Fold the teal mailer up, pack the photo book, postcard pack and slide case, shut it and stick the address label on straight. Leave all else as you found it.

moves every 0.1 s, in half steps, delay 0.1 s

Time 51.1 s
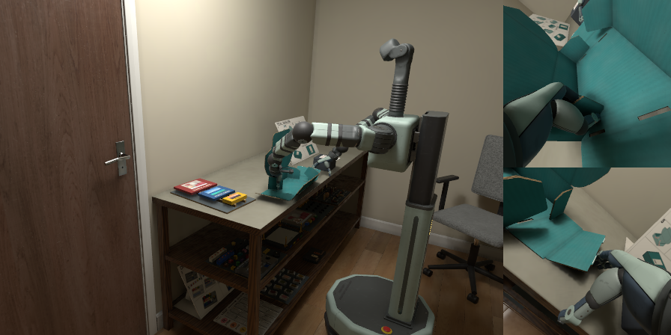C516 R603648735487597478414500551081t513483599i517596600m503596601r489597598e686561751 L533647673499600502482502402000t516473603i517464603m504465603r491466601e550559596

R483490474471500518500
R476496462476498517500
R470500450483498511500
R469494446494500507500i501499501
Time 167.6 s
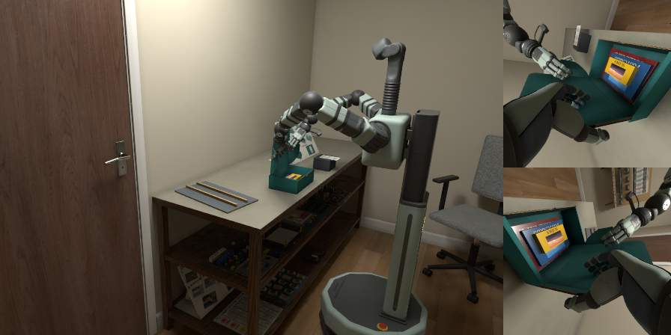C516 R557607721461589522451501413064t512500604i517577606m504576605r490575602e650536749 L530606675461589522450500413063t512499604i518424605m503423605r490423602e555528586

R485504447503500505500r499502501 L539502537503500505500
R487504450505482507500r501501500 L535504535505516507500
R493502468505484505500t500504500 L524502522503516507500
R499496485 L511496507502508502500
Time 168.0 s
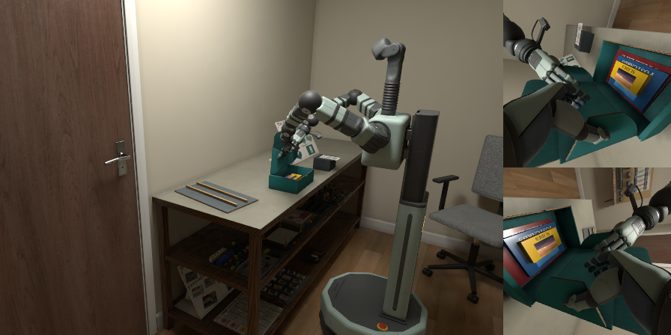C516 R554608711458588523453501412064t513500605i517577606m504576605r489577602e645536746 L537606683458587525449500414063t513500604i518424605m503423605r490423602e555528590

R506476499 L503476495t500495500
R512454503 L501454486t500494500
R517442506500502502500t500505500 L502442482500498500500
R517446506t499504500e524484501 L502446482
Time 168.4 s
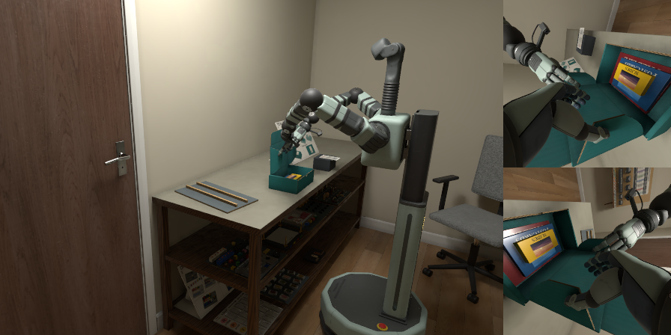C516 R555602711457587523454501411061t514503605i517577606m504576605r489577602e647533746 L538600682458587526447500415061t514497604i518424605m503423605r490423602e556526589

R511464505 L503466488500498500500
Lt499498500
Rt500498500 L498500500t499502500
Rt500497500 Lt499503500
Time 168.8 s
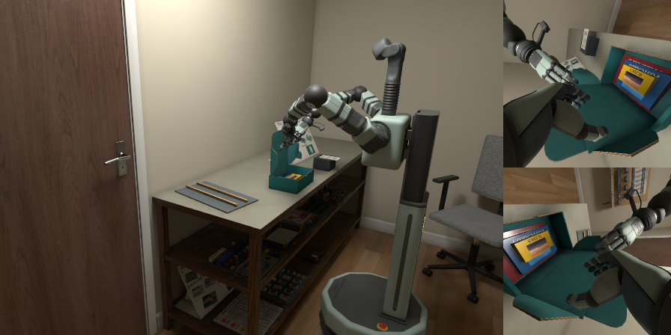C516 R557596712457587524453501412058t513506604i517577606m504576605r489577602e651530746 L538594680458587525449500414058t513494604i518424605m503423605r490423602e558522585

Rt500496500 Lt500503500
Lt500502500
hold
hold
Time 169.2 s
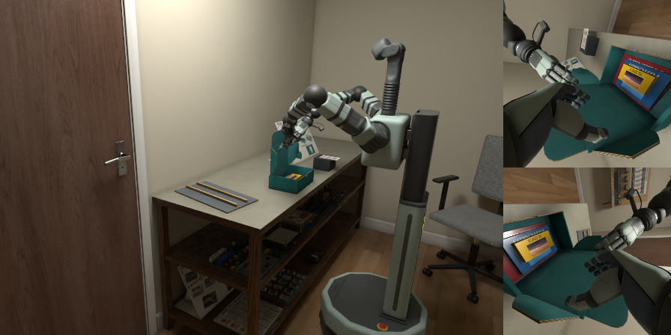C516 R557596712457587524453501412062t513502605i517577606m504576605r489577602e651530746 L538594680458587525449500414061t513497605i518424605m503423605r490423602e558522586

hold
R500500500
hold
hold
hold
